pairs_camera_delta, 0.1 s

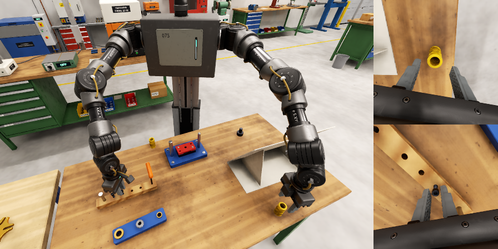R -293 292 766, 1 76 65, -15 64 -75, 19. L 393 304 675, 1 77 64, 11 64 -76, 55. Base. Camera 1624, -1 -76 -64

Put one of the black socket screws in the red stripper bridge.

R: position x=+0 y=+0 z=+0 grip=-18 | L: position x=+0 y=+0 z=+0 | base forward=+0 left=+0 turn_left=+0.0
